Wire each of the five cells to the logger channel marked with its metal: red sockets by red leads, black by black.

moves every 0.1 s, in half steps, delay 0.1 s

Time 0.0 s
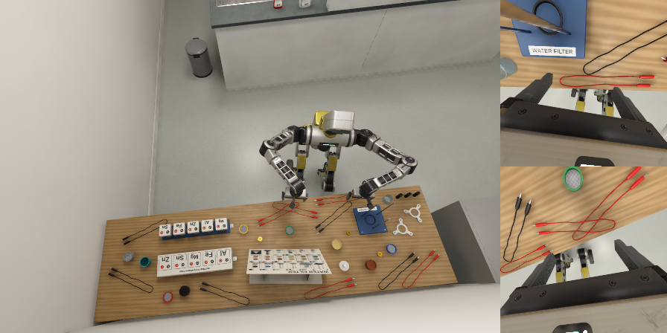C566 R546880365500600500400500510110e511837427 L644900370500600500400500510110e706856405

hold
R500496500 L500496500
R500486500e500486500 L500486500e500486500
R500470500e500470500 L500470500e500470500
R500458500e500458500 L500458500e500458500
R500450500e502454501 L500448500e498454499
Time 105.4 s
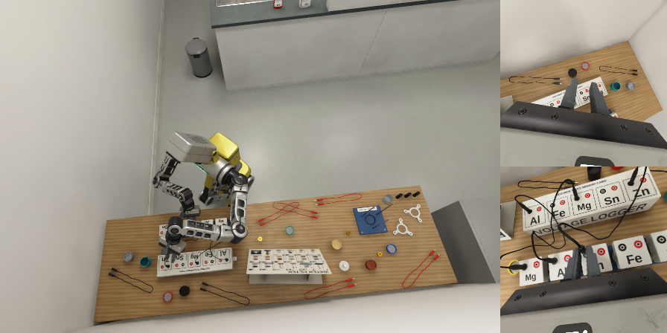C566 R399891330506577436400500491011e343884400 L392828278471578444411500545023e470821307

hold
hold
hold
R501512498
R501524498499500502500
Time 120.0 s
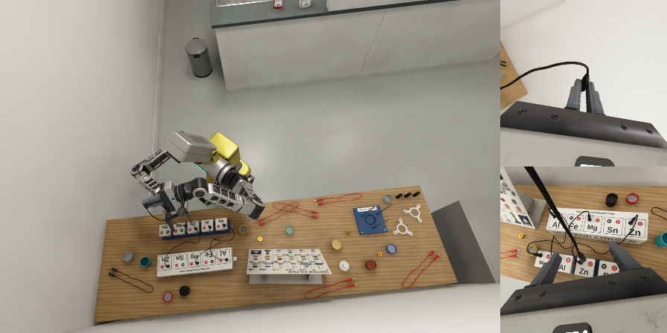C566 R392863324528577442410500457090e326848401 L389744321404509475481413545011e491792329

hold
hold
hold
hold
hold
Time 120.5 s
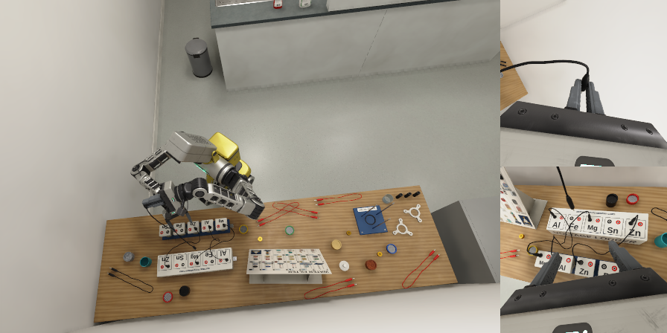C566 R392863325528576442410500457090e326848401 L389744321404509475481413545011e491792329

hold
hold
hold
hold
hold
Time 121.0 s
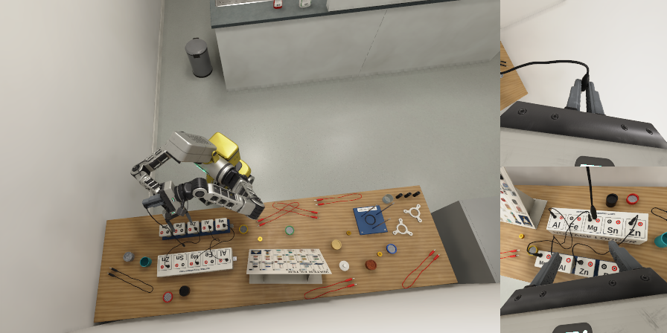C566 R392863325528576442410500457090e326848401 L389744321404509475481413545011e491792329

hold
hold
hold
hold
hold
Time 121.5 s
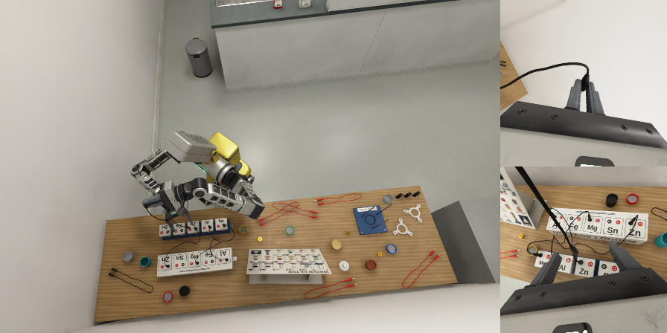C566 R392863325528576442410500457090e326848401 L389744321404509475481413545011e491792329

hold
hold
hold
hold
hold
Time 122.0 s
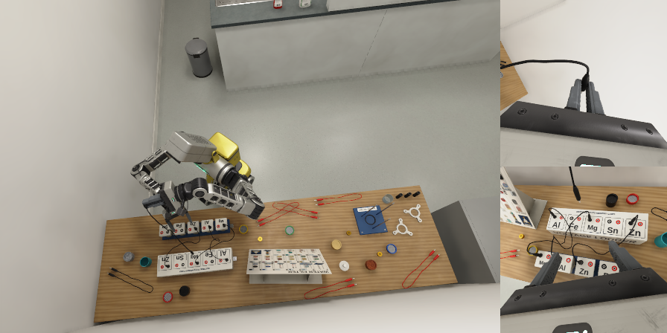C566 R392863325528576442410500457090e326848401 L389744321404509475481413545011e491792329

hold
hold
hold
hold
hold
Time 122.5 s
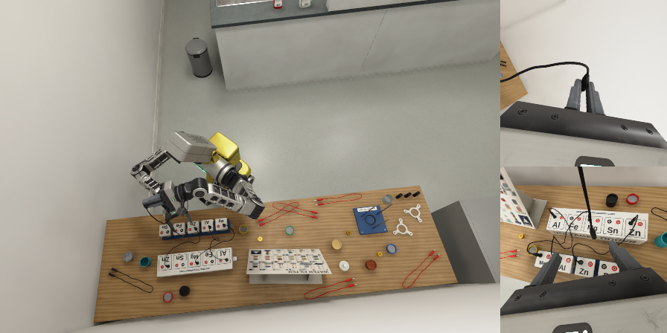C566 R392863325528576442410500457090e326848401 L389744321404509475481413545011e491792329

hold
hold
hold
hold
hold
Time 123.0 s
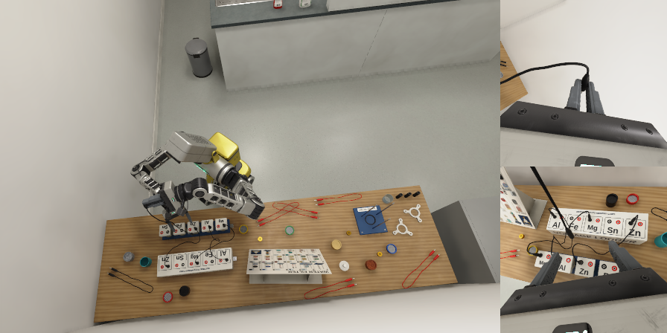C566 R392863325528576442410500457090e326848401 L389744321404509475481413545011e491792329

hold
hold
hold
hold
hold
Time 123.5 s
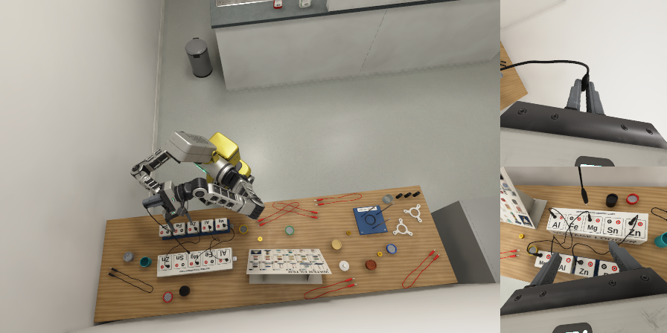C566 R392863325528576442410500457090e326848401 L389744321404509475481413545011e491792329

hold
hold
hold
hold
hold
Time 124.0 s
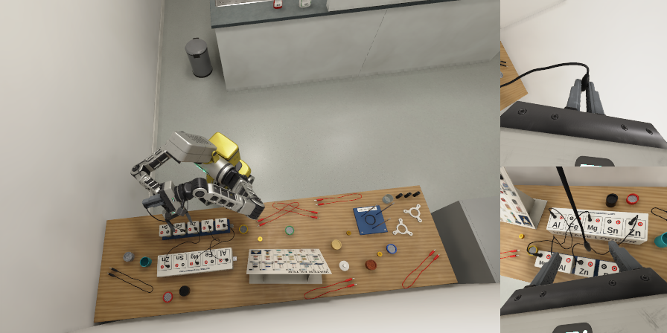C566 R392863325528576442410500457090e326848401 L389744321404509475481413545011e491792329

hold
hold
hold
hold
hold
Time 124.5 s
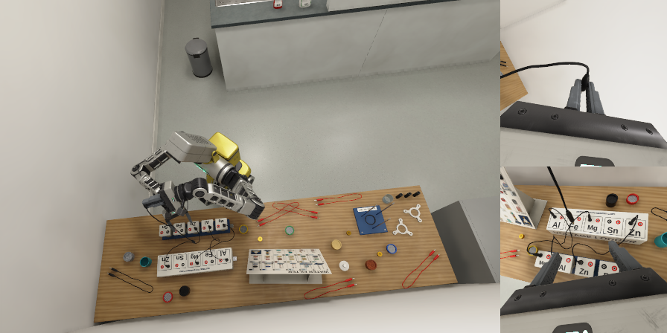C566 R392863325528576442410500457090e326848401 L389744321404509475481413545011e491792329

hold
hold
hold
hold
hold
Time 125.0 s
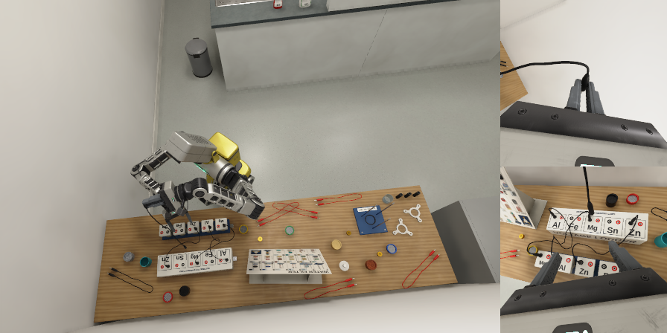C566 R392863325528576442410500457090e326848401 L389744321404509475481413545011e491792329

hold
hold
hold
hold
hold
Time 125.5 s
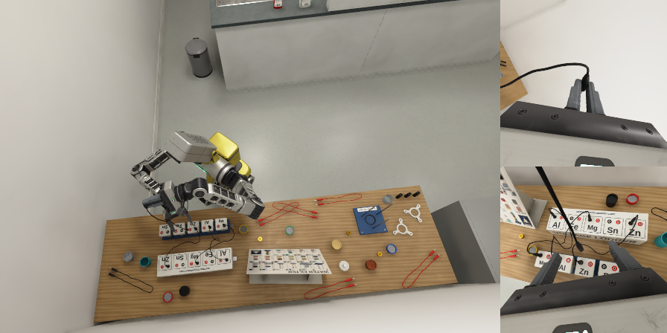C566 R392863325528576442410500457090e326848401 L389744321404509475481413545011e491792329

hold
hold
hold
hold
hold
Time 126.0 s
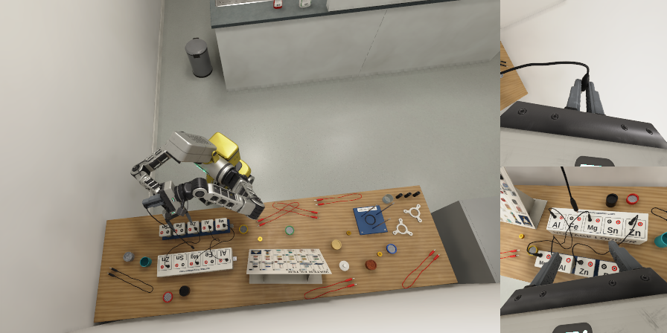C566 R392863325528576442410500457090e326848401 L389744321404509475481413545011e491792329

hold
hold
hold
hold
hold
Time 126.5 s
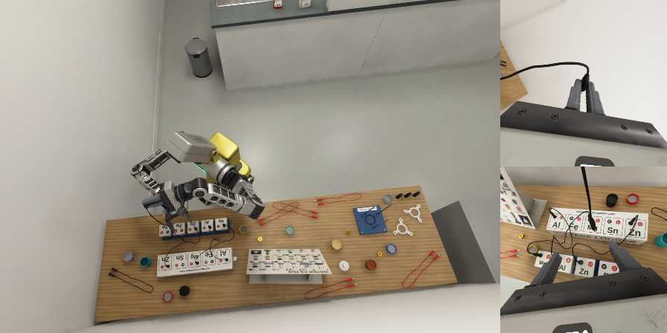C566 R392863325528576442410500457090e326848401 L389744321404509475481413545011e491792329

hold
hold
hold
hold
hold
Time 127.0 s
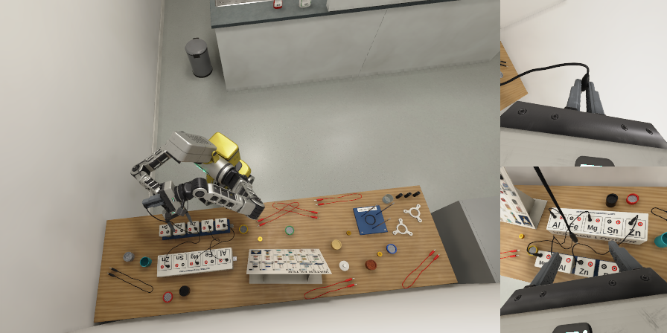C566 R392863325528576442410500457090e326848401 L389744321404509475481413545011e491792329

hold
hold
hold
hold
hold
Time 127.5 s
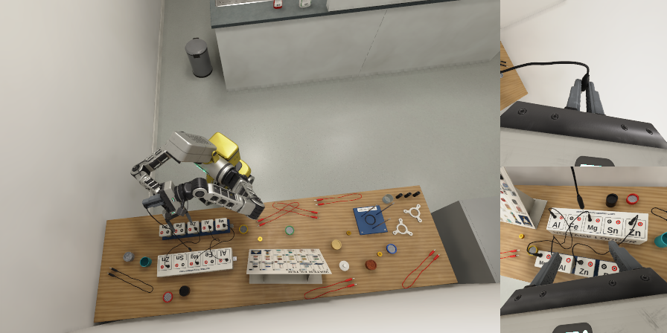C566 R392863325528576442410500457090e326848401 L389744321404509475481413545011e491792329

hold
hold
hold
hold
hold
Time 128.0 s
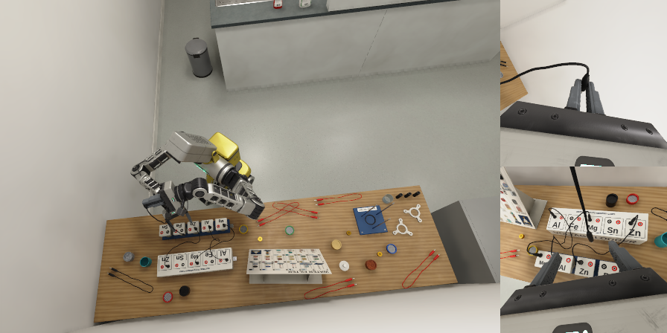C566 R392863325528576442410500457090e326848401 L389744321404509475481413545011e491792329

hold
hold
hold
hold
hold
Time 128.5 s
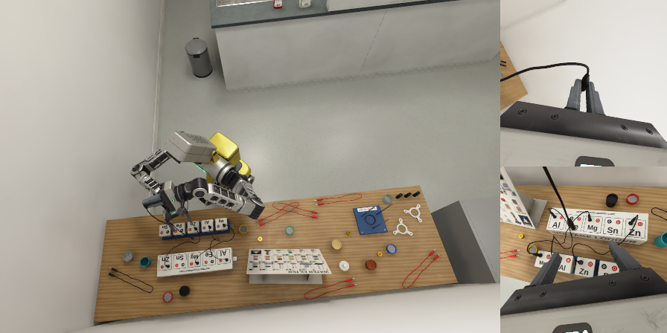C566 R392863325528576442410500457090e326848401 L389744321404509475481413545011e491792329

hold
hold
hold
hold
hold
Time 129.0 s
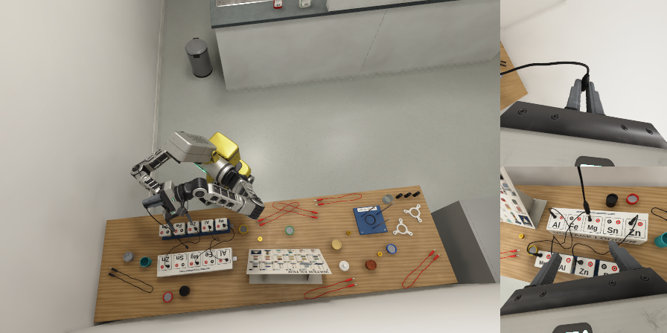C566 R392863325528576442410500457090e326848401 L389744321404509475481413545011e491792329

hold
hold
hold
hold
hold
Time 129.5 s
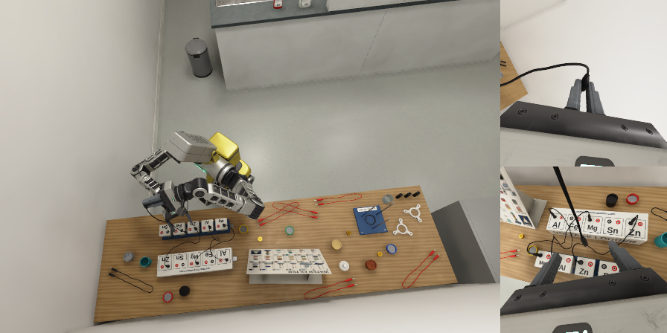C566 R392863325528576442410500457090e326848401 L389744321404509475481413545011e491792329

hold
hold
hold
hold
hold
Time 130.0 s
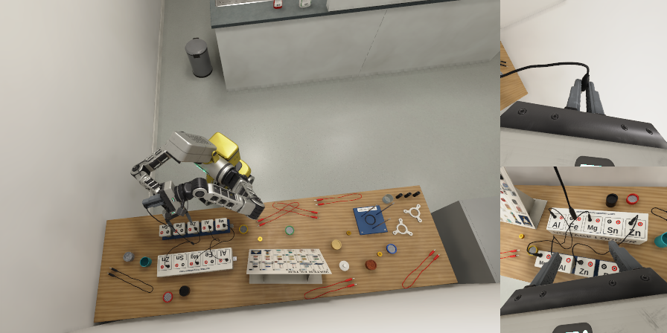C566 R392863325528576442410500457090e326848401 L389744321404509475481413545011e491792329

hold
hold
hold
hold
hold
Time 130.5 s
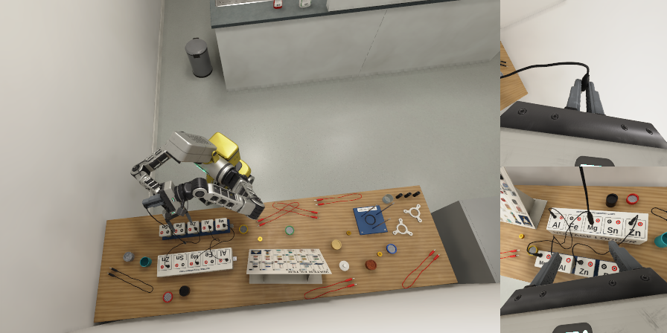C566 R392863325528576442410500457090e326848401 L389744321404509475481413545011e491792329

hold
hold
hold
hold
hold
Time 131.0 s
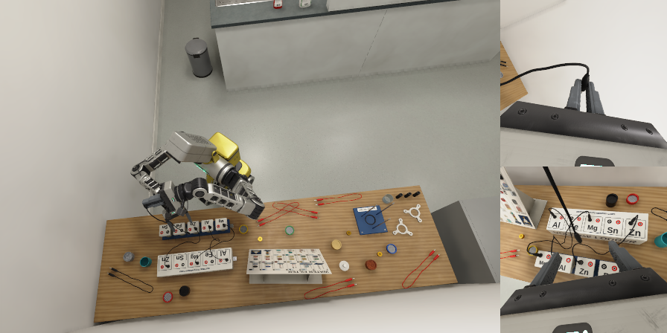C566 R392863325528576442410500457090e326848401 L389744321404509475481413545011e491792329

hold
hold
hold
hold
hold
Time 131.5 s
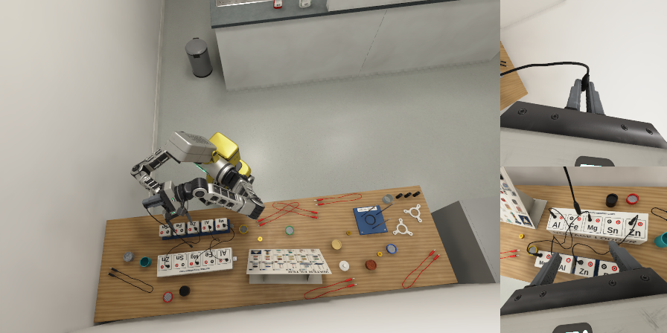C566 R392863325528576442410500457090e326848401 L389744321404509475481413545011e491792329

hold
hold
hold
hold
hold
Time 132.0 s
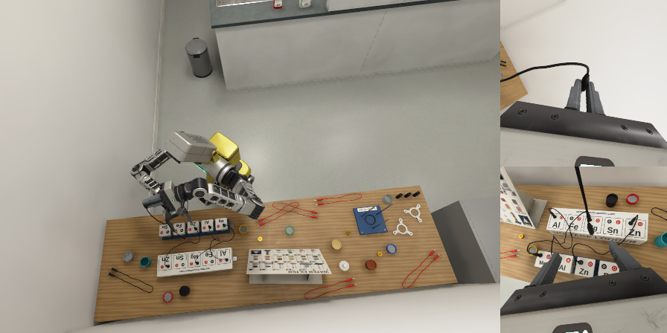C566 R392863325528576442410500457090e326848401 L389744321404509475481413545011e491792329

hold
hold
hold
hold
hold
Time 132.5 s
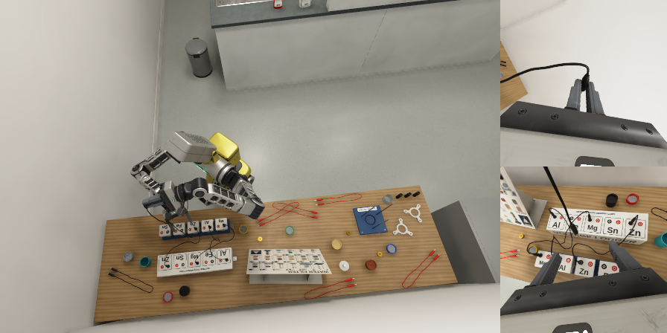C566 R392863325528576442410500457090e326848401 L389744321404509475481413545011e491792329

hold
hold
hold
hold
hold
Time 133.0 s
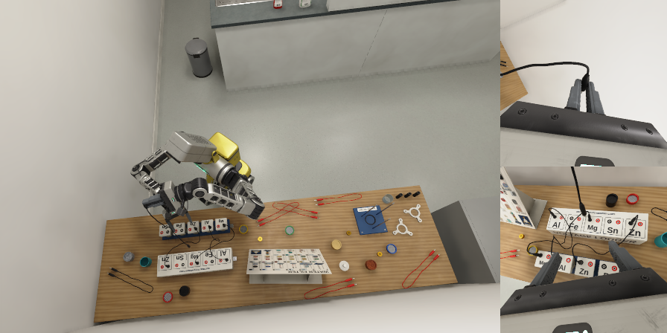C566 R392863325528576442410500457090e326848401 L389744321404509475481413545011e491792329

hold
hold
hold
hold
hold
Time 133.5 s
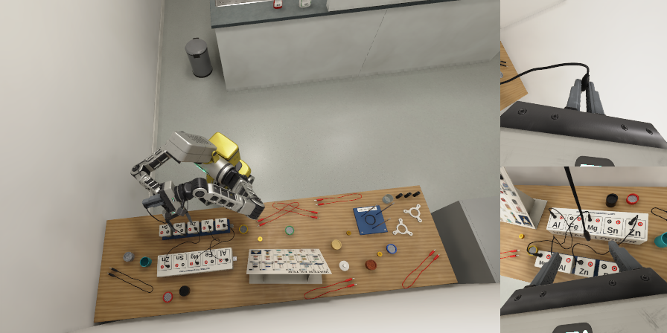C566 R392863325528576442410500457090e326848401 L389744321404509475481413545011e491792329

hold
hold
hold
hold
hold
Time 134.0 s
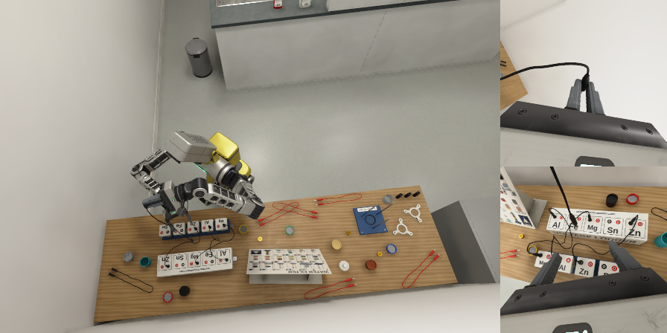C566 R392863325528576442410500457090e326848401 L389744321404509475481413545011e491792329

hold
hold
hold
hold
hold
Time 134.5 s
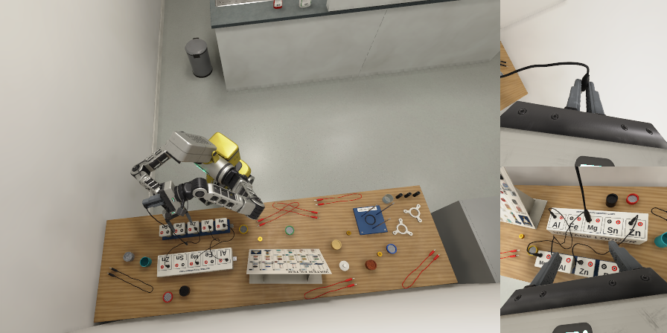C566 R392863325528576442410500457090e326848401 L389744321404509475481413545011e491792329

hold
hold
hold
hold
hold
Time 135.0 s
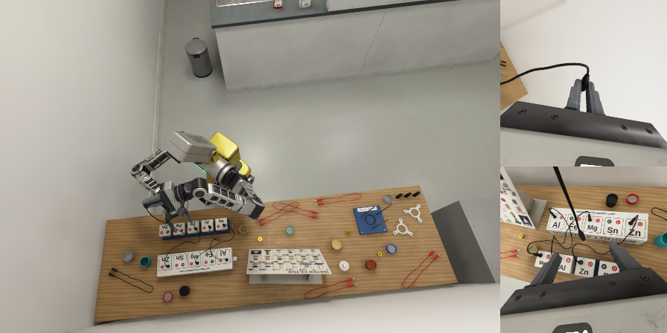C566 R392863325528576442410500457090e326848401 L389744321404509475481413545011e491792329

hold
hold
hold
hold
hold
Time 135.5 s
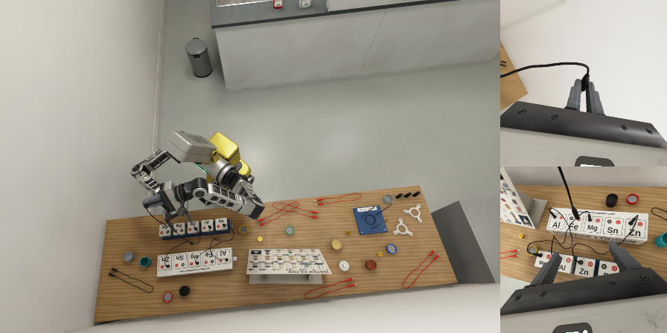C566 R392863325528576442410500457090e326848401 L389744321404509475481413545011e491792329

hold
hold
hold
hold
hold
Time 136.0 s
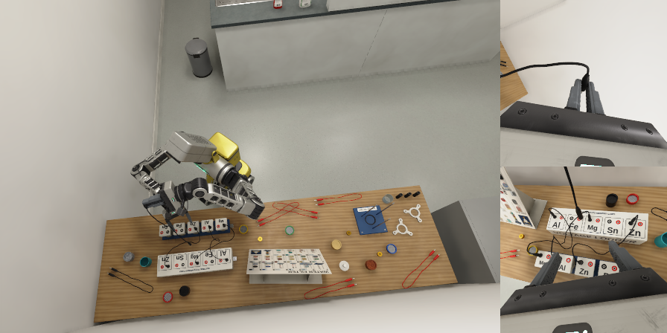C566 R392863325528576442410500457090e326848401 L389744321404509475481413545011e491792329

hold
hold
hold
hold
hold
